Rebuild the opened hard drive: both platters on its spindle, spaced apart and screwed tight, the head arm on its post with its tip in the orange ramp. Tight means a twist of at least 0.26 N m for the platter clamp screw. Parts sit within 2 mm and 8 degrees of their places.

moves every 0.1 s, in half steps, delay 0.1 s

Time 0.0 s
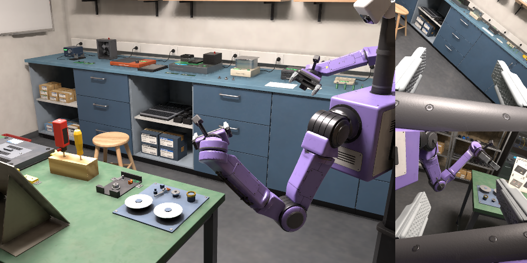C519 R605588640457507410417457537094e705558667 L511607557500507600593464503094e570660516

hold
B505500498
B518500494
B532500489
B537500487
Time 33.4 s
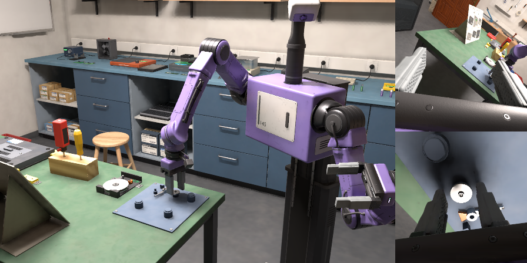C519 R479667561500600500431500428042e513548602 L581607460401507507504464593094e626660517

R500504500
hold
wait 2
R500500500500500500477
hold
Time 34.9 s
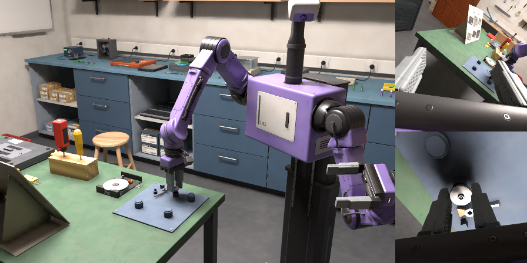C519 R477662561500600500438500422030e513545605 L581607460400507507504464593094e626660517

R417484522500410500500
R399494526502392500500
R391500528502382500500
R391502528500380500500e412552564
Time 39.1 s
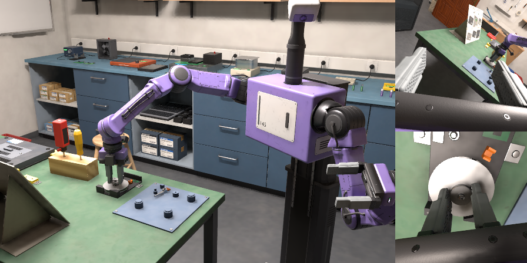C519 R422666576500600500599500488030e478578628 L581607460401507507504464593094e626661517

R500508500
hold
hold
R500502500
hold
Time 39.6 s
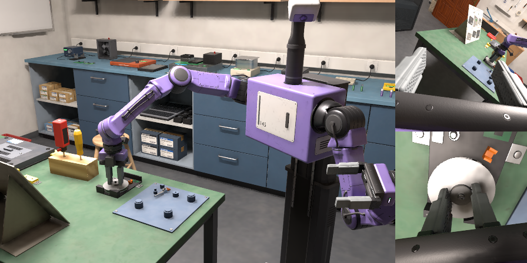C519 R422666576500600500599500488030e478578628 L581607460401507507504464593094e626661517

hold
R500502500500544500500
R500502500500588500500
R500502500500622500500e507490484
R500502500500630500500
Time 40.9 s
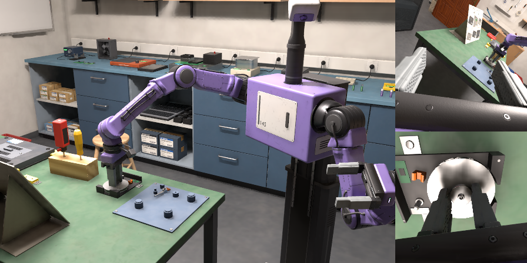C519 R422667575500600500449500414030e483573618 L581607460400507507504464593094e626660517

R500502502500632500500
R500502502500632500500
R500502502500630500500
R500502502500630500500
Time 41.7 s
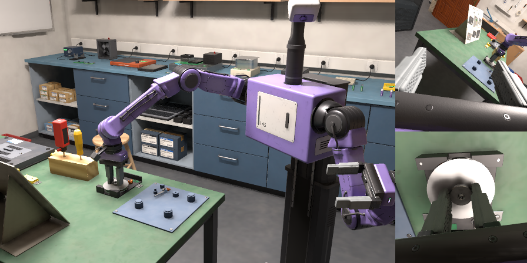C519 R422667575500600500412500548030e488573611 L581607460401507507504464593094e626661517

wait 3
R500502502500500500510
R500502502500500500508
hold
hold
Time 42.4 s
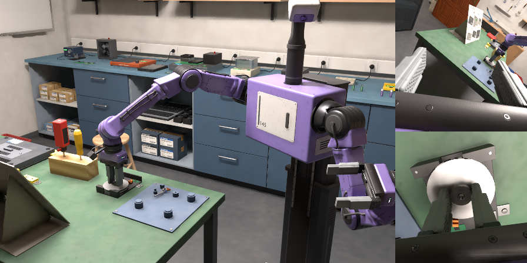C519 R422667575500600499415500553030e488573610 L581607460401507507504464593094e626661517

R500502502502498500500
hold
hold
hold
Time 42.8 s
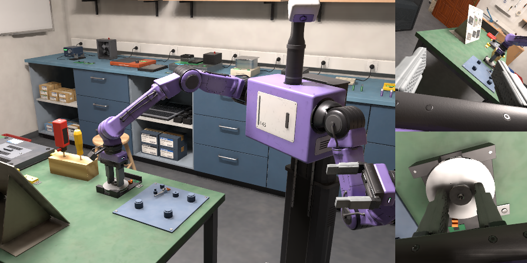C519 R422667576500600500415500553038e488573610 L581607460401507507504464593094e626661517

R500500500500474500500
R500500500500426500500
R500500500500382500500
R500498500500360500500
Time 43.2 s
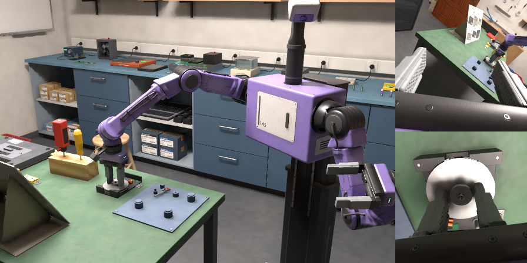C519 R422667576500600500402500520038e487573612 L581607460401507507504464593094e626661517

R500500500500356500500
R500500500500354500500e482502531
R500500500500354500500
R500500500500354500500
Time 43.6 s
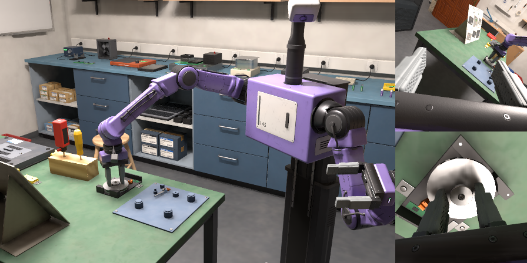C519 R422667575500600500422500437038e484573617 L581607460401507507504464593094e626661517

R500500502502354500500
R500500500502354500500
R500500500502354500500
R500500500500354498500
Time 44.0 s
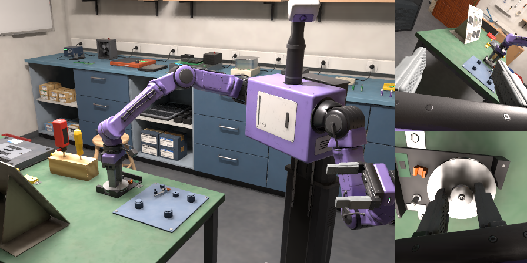C519 R422667575500600500500500400038e482575621 L581607460401507507504464593094e626661517

R500500500500354500500e484512532
R500500502500356500500
R500500500500356500500
R500500500502354500500
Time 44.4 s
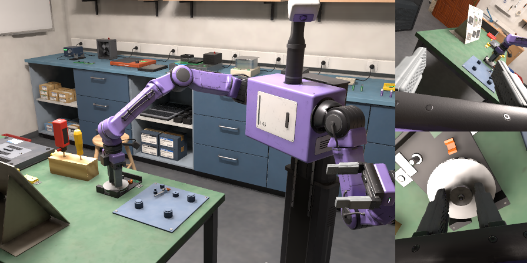C519 R422667576500600500577500436038e479577626 L581607461401507507504464593094e626660517

R500502500502354500500
R500502500500354500500
R500500500500354500500e489520525
R500500500500354500500
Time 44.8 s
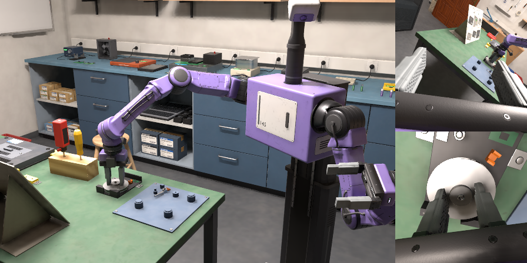C519 R422667575500600500598500520038e478580629 L581607460401507507504464593094e626660517

R500500500500354500500
R500500500500354500500
R500500500500354500500
R500500500500354500500
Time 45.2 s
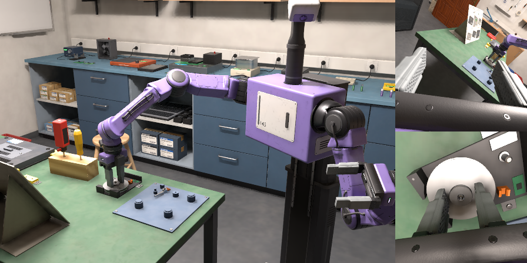C519 R422667575500600500547500588038e476583632 L581607460401507507504464593094e626661517

R500500502500354500500e493520516
R500500500500354500500
R500500500500382500500
R500500500500428500500
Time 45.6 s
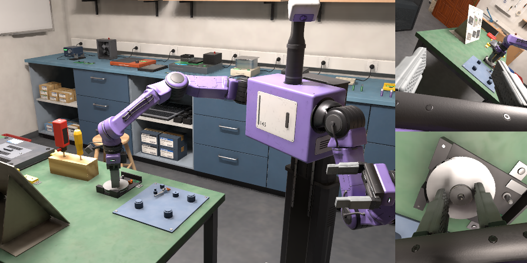C519 R422667576500600500464500593038e475586635 L581607460401507507504464593094e626660517

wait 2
R500500500
hold
R500500500500500500481
R500500500
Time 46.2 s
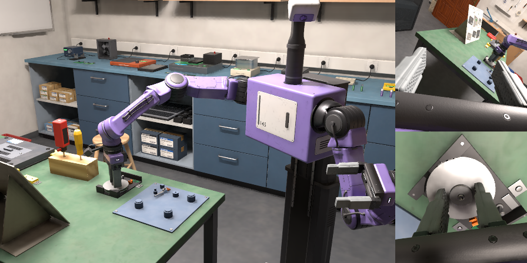C519 R422667576500600500452500588038e475587635 L581607460401507507504464593094e626660517

hold
hold
hold
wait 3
R500500500500528500500
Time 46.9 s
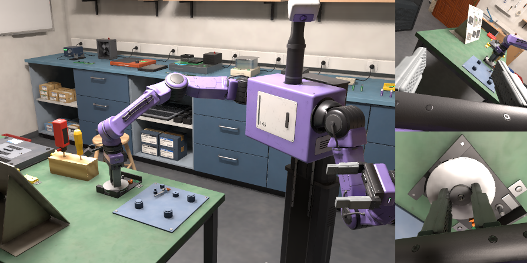C519 R422667576500600500452500588030e475587635 L581607460401507507504464593094e626660517

R500500500500574500500e504492499
R500500500500618500500
R500500500500638500500
R500500500500644500500e506482489
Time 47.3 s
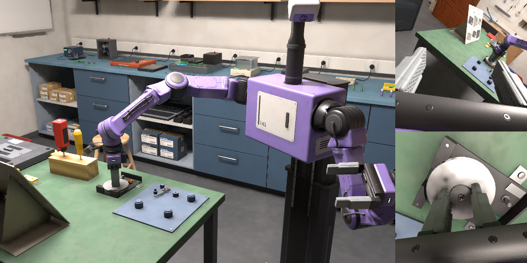C519 R422667576500600500496500600030e476585633 L581607460401507507504464593094e626661517

R500500500500646502500
R500500502500646502500
R500500502500646500500
R500500502500646500500e507484486
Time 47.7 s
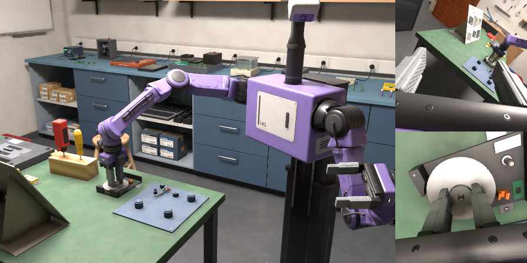C519 R422667575500600500575500566030e477581631 L581607460401507507504464593094e626661517

R500500502500646500500
R500498502500646500500
R500498502500646500500
R500498502500646500500
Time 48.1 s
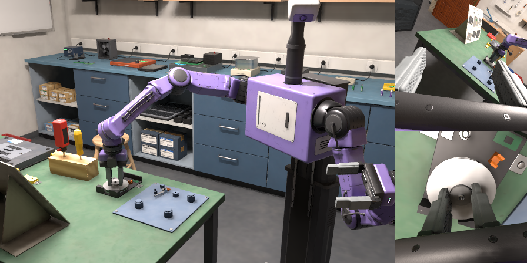C519 R422667575500600500599500484030e478578627 L581607460401507507504464593094e626661517

R500498502500646500500
R500498502500646500500e511486477
R500498502500646500500
R500498502500646500500
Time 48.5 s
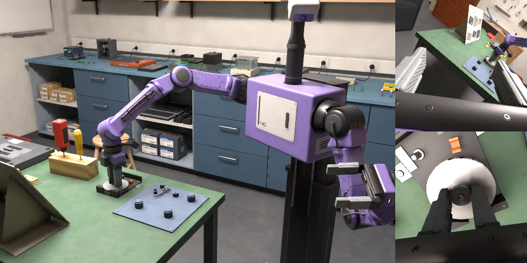C519 R422667575500600500550500413030e481576623 L581607460401507507504464593094e626661517

R502498502500646500500
R502498502500646500500
R502498502500646500500e511492477
R502498502500646500500
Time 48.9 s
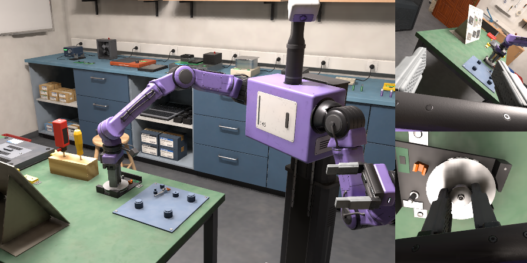C519 R422667576500600500465500406030e483574619 L581607460401507507504464593094e626661517

R500498502500646500500
R500498500500646500500
R500498500500646500500
R500498500500646500500
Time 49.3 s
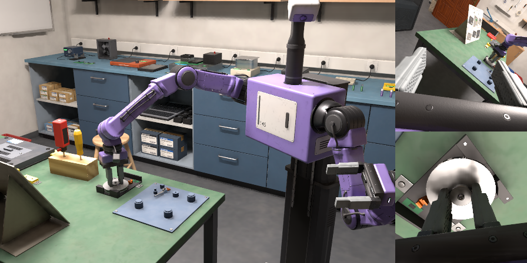C519 R422667576500600500405500468030e485573614 L581607460401507507504464593094e626661517

R500498500500646500500
R500498500500620500500
R500498500500572500500
hold
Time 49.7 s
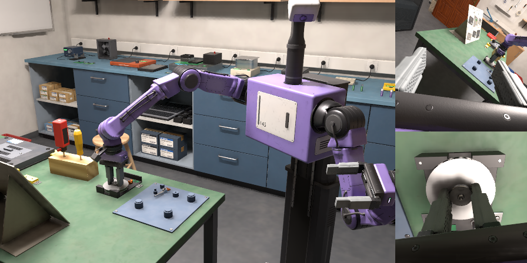C519 R422667576500600500412500547030e488573610 L581607460401507507504464593094e626661517

hold
hold
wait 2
R500498500500500500510
R500498500500500500508
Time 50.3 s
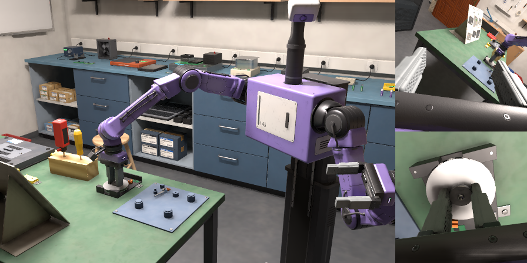C519 R422667576500600500415500552030e488573610 L581607460401507507504464593094e626661517

hold
hold
R500500500502474500500
R500500502502426500500
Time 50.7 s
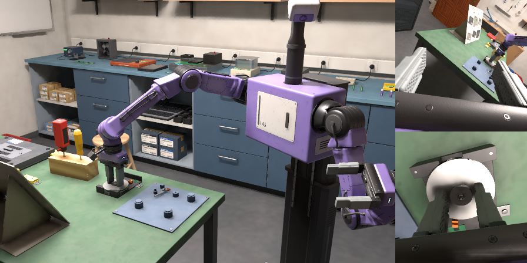C519 R422667575500600500413500550038e488573610 L581607460401507507504464593094e626661517

R500500500500384500500
R500500502500360500500e484498530
R500500500500356500500
R500500500500354500500
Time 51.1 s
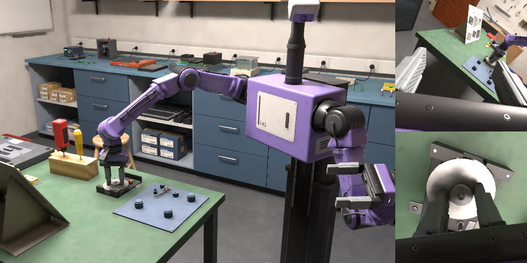C519 R422667576500600500403500476038e485573614 L581607460401507507504464593094e626661517

R500500500500354500500
R500500502500354500500
R500500502500354500500
R500500500500354500500
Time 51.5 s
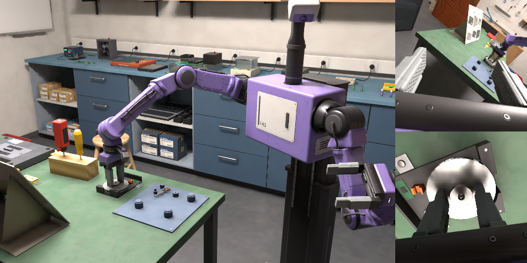C519 R422667576500600500457500410038e483574619 L581607460401507507504464593094e626661517

R500500500500354500500
R500500500502354500500e484514530
R500500500502354500500
R500500500502354500500
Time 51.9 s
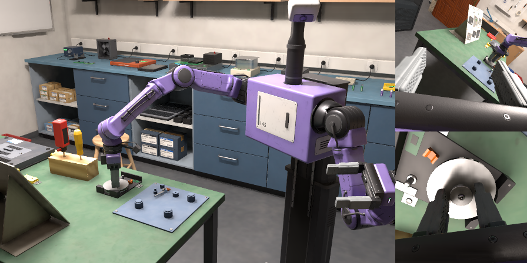C519 R422667576500600500543500410038e480576624 L581607460401507507504464593094e626661517

R500500500500356500500
R500500500500356500500
R502500500500354500500
R500500500500354500500
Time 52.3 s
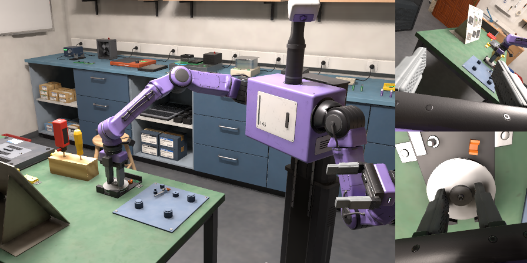C519 R422667575500600500597500476038e479578627 L581607460401507507504464593094e626661517

R500500500500354500500
R500500500500354500500e489522523
R500500500500354500500
R500500500500354500500
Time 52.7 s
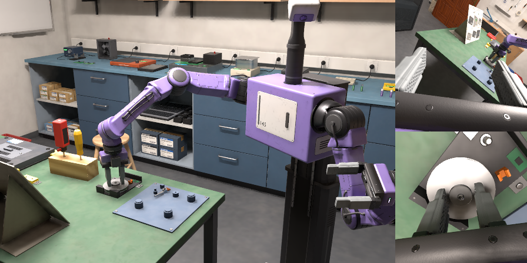C519 R422667575500600500580500560038e477582631 L581607460401507507504464593094e626660517

R500500502500354500500
R500500500500354500500
R500500500500356500500e493524516
R500500500500354500500
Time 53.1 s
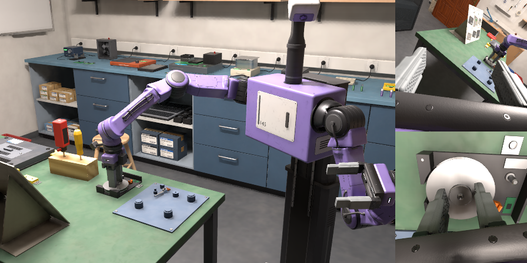C519 R422667575500600500504500600038e476585634 L581607460401507507504464593094e626660517

R500500500500382500500
R500500500500428500500
R500500500
hold
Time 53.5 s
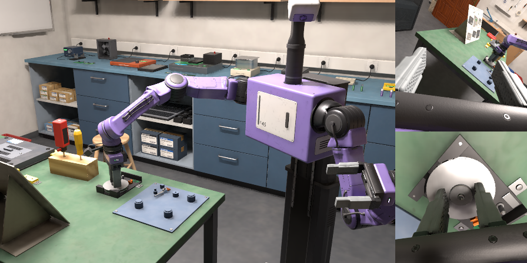C519 R422667576500600500453500588038e475587635 L581607460401507507504464593094e626660517

hold
hold
R500500500500500500481
hold
hold
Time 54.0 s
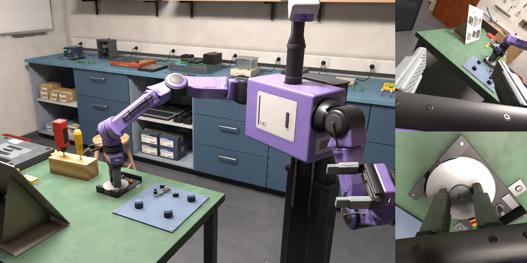C519 R422667576500600500453500588030e475587635 L581607460401507507504464593094e626660517

hold
R500500500500526500500
R500500500500572500500
R500500500500616500500
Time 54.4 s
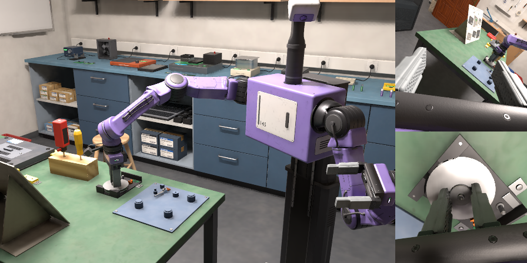C519 R422667576500600500466500594030e475587635 L581607460401507507504464593094e626660517

R500500500500640500500e507482492
R500500500500646502500
R500500500500646502500
R500498502500646500500
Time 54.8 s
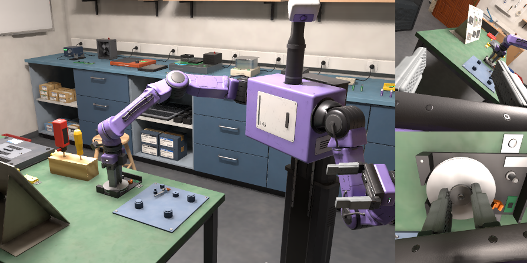C519 R422667575500600500549500587030e476583632 L581607460401507507504464593094e626661517

R500498502500646500500
R500498502500646500500e507482486
R500498502500646500500
R500498502500646500500
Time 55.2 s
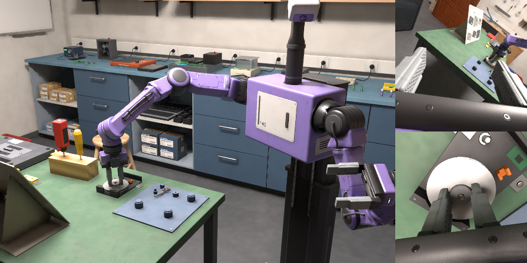C519 R422667575500600500599500517030e478580629 L581607460401507507504464593094e626660517

R500498502500646500500
R500498502500646500500
R500498502500646500500e510486481
R500498502500644500500
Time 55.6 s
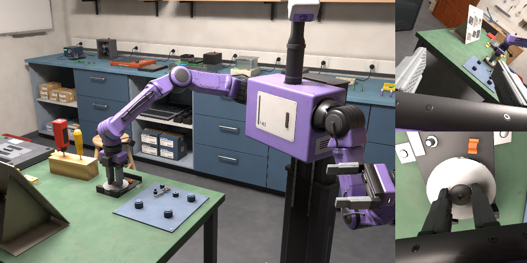C519 R422667575500600500576500434030e479577625 L581607460401507507504464593094e626660517

R500498502500644500500
R502498502500646500500
R502498502500646500500
R502498502500646500500
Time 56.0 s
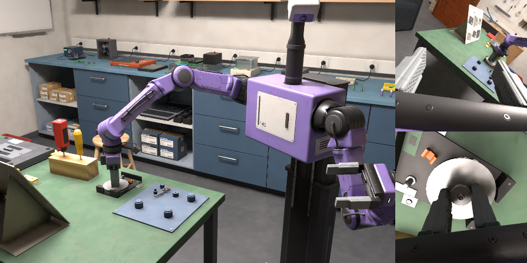C519 R421667575500600500497500400030e482575621 L581607460401507507504464593094e626661517

R502498502500646500500
R502498502500646500500e511494477
R502498502500646500500
R502498500500646500500
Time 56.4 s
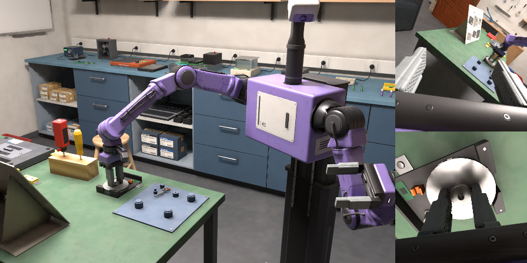C519 R422667576500600500421500439030e484574617 L581607460401507507504464593094e626661517

R500498500500646500500
R500498500500646500500
R500496500500646500500
R500496500500620500500
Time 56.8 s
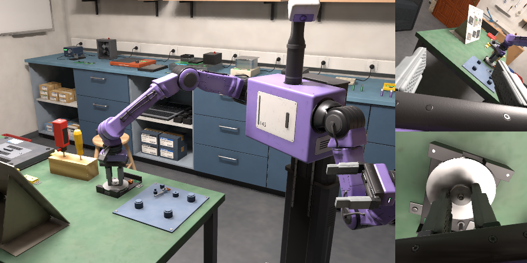C519 R422667576500600500403500522030e487573612 L581607460401507507504464593094e626661517

R500496500500572500500
hold
hold
hold
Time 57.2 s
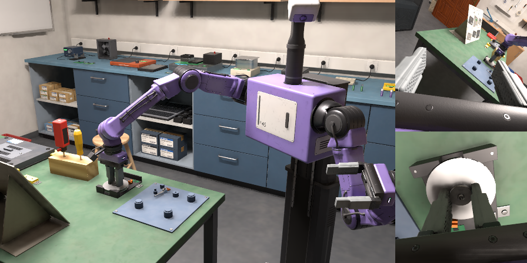C519 R422667576501600500414500551030e488574610 L581607460401507507504464593094e626661517

R500496500500500502510
R500496500500500502508
hold
hold
R500502500500492500500
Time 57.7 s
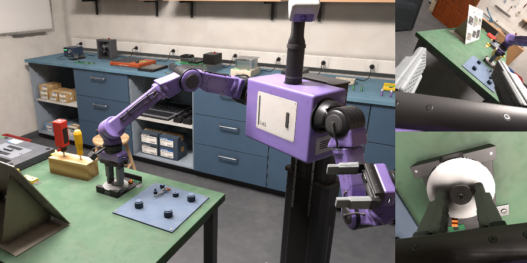C519 R422667576500600500414500551038e488573610 L581607460401507507504464593094e626661517

R500502500500452500500
R500502502500404500500
R500500502502368500500
R500500500502356500500
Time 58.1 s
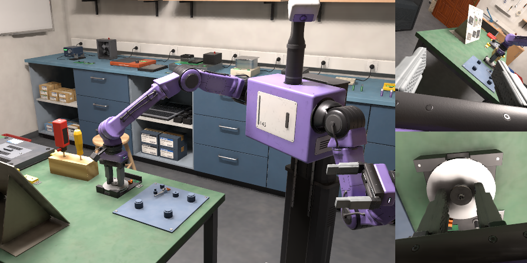C519 R422667575500600500402500519038e487573612 L581607460401507507504464593094e626661517

R500500500502354500500e480504531
R500500500500354498500
R500500500500354498500
R500500500500354498500
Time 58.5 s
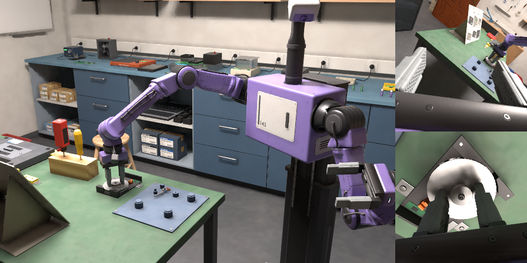C519 R422667575500600500423500436038e483574618 L581607460401507507504464593094e626660517

R500500500500354500500
R500500500500356500500
R500500502500356500500
R500500502500354500500
